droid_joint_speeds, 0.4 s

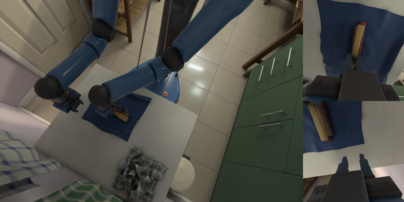R joints 0 25 78 0 -103 -89, 585 -212 843, 0 0 -100, 100 0 0, 34. L joints -32 28 70 0 -98 -61, 526 -61 826, 0 0 -100, -100 5 0, 13. Torso joints 678. Base. Camera 605 140 1521, -30 -6 -95, -45 89 8

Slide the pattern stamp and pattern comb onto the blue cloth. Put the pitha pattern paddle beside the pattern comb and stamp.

[0.00, 0.00, 0.00, 0.00, 0.00, 0.00, 0.64, 0.00, 0.00, -0.02, 0.00, 0.02, 0.00, 0.99, 0.000, 0.000, 0.000, 0.000]
